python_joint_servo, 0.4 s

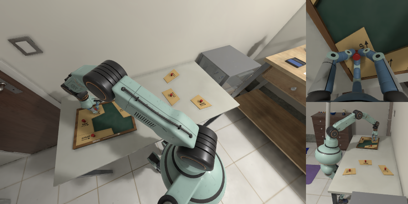R joints -19 51 66 -3 56 -88, 576 213 28, -1 1 -100, -32 95 1, 9, tips 0 -13 146, 9 6 146, -11 7 146. Torso joints 245. Base. Camera 25 161 680, 40 -38 -83, -69 -72 0
arm.servo_j([-0.336, 0.884, 1.143, -0.052, 0.969, -1.534])
arm.gripper.move(0.009)
arm.move_thumb(0.000, -0.013, 0.146)
arm.move_index(0.009, 0.006, 0.146)
arm.move_middle(-0.011, 0.007, 0.146)
torso.move(0.245)
base.move(0.000, 0.000, 0.000)

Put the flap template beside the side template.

arm.servo_j([-0.337, 0.879, 1.145, -0.052, 0.972, -1.534])
arm.gripper.move(0.030)
arm.move_thumb(0.000, -0.026, 0.146)
arm.move_index(0.023, 0.014, 0.146)
arm.move_middle(-0.022, 0.013, 0.146)
